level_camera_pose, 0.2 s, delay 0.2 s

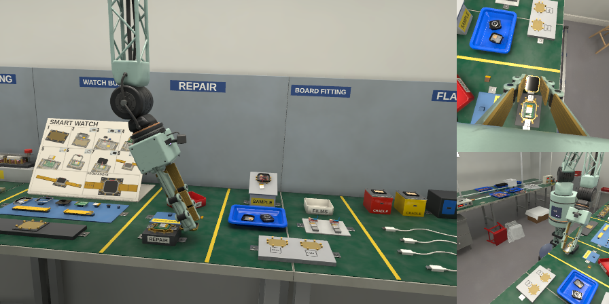R -93 362 804, 44 90 -4, -10 1 -100, 40. Base. Camera 432, 1 22 98, 100 -4 0
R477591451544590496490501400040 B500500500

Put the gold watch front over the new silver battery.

R459587453544590496490500400031
